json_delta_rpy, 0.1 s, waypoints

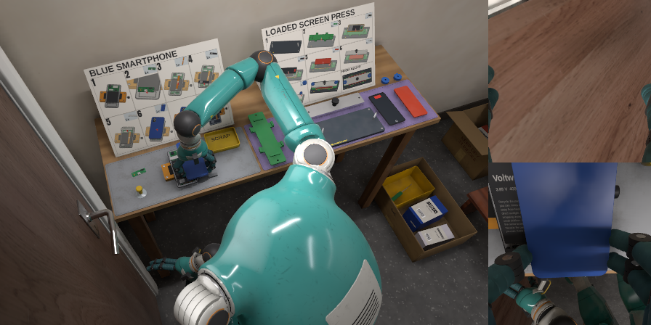R 408 -71 848, 0 0 -100, -50 -86 0, 63, tips 0 -41 145, 12 40 147, -12 39 147. L 314 204 593, 47 52 -71, -80 -8 -59, 126, tips 0 75 145, 12 -74 147, -12 -74 147. Base. Camera -115 340 1903, 34 -42 -84, -77 -63 1

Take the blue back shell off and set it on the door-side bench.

{"right": {"position": {"x": -46.5, "y": -90.2, "z": 0.6}, "rotation": {"roll": -0.1, "pitch": 0.1, "yaw": -0.5}, "grip": 0.38, "thumb": {"thumb_x": 0.0, "thumb_y": 32.6, "thumb_z": -9.8}, "index": {"index_x": 0.0, "index_y": -29.7, "index_z": -6.9}, "middle": {"middle_x": 0.0, "middle_y": -29.7, "middle_z": -7.0}}, "left": {"position": {"x": -0.1, "y": -0.1, "z": 0.1}, "rotation": {"roll": 0.4, "pitch": -0.1, "yaw": -0.1}}, "base": {"forward": -0.1, "left": 0.1, "turn_left": 0.0}}
